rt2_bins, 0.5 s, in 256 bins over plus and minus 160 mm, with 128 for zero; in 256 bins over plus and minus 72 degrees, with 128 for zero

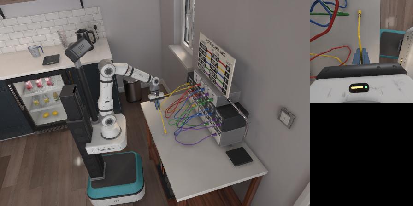R 447 46 902, 7 -32 -95, -98 -20 0, 5. Base. Camera 333 -1244 1997, 6 78 -63, 99 -12 -6

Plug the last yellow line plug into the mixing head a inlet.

0 125 154 70 123 127 131 255 128 128 128
